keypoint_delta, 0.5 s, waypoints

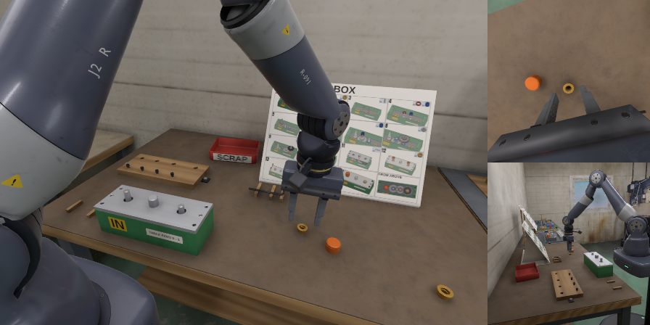R 140 354 410, 0 100 1, -96 0 27, 43. Base. Camera 394, 1 48 88, 100 -2 0

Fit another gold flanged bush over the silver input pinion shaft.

R498519498 B500500500
